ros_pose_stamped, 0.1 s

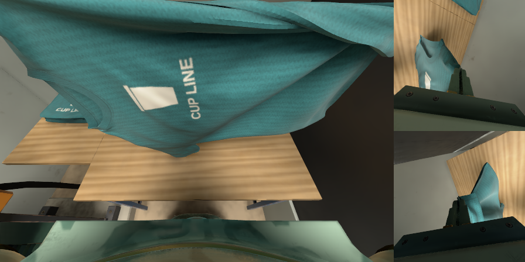R 363 -336 539, 68 8 -73, -74 7 -67, 3. L 369 282 537, 67 -8 -74, 75 7 66, 4. Base. Head 0 55. Camera 145 1 564, 57 0 -82, 0 -100 0
right_pose: {position: {x: 0.3634, y: -0.3355, z: 0.5394}, orientation: {x: -0.643, y: 0.673, z: -0.222, w: 0.291}}
right_gripper: {position: 0.0033}
left_pose: {position: {x: 0.3686, y: 0.2824, z: 0.5373}, orientation: {x: 0.646, y: 0.673, z: 0.218, w: 0.286}}
left_gripper: {position: 0.0037}
base: {forward: 0.0000, left: 0.0000, turn_left: 0.000}
head: {pan: 0.001, tilt: 0.958}

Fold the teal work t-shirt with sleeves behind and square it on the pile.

right_pose: {position: {x: 0.3633, y: -0.3366, z: 0.5394}, orientation: {x: -0.642, y: 0.673, z: -0.223, w: 0.291}}
right_gripper: {position: 0.0000}
left_pose: {position: {x: 0.3687, y: 0.2822, z: 0.5375}, orientation: {x: 0.646, y: 0.673, z: 0.219, w: 0.286}}
left_gripper: {position: 0.0000}
base: {forward: 0.0001, left: 0.0000, turn_left: 0.000}
